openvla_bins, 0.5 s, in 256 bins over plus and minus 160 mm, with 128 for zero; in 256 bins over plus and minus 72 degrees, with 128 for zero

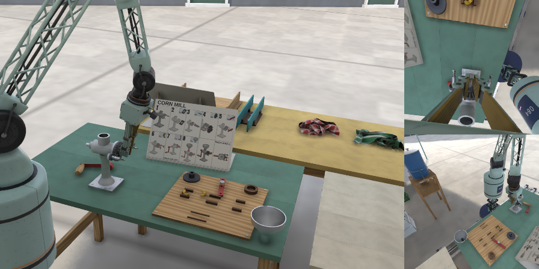R -314 65 1740, -28 83 49, -33 39 -86, 13. Base. Camera 1010, 5 -90 -43

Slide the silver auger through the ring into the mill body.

122 127 129 128 128 128 0 128 128 128
